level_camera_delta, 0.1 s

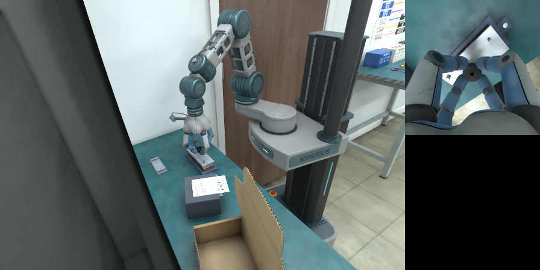R -59 530 758, 0 100 0, 87 0 50, 26, tips 0 -22 157, 21 0 157, 0 23 157, -24 0 157. Base. Camera 1405, -5 52 85, 100 9 0

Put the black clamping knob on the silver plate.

R500510500500501500485t500509496i485500493m500486494r514500494 B500500500
